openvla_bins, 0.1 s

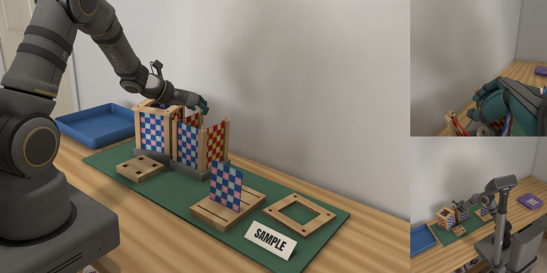R -21 -81 1062, 31 34 89, 91 16 -37, 18, tips 13 24 105, 18 55 106, 4 55 106. Base. Camera 559, 3 -91 -41

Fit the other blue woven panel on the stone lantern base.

130 128 126 137 119 120 57 128 128 128 128 128 128 128 128 128 128 128 128
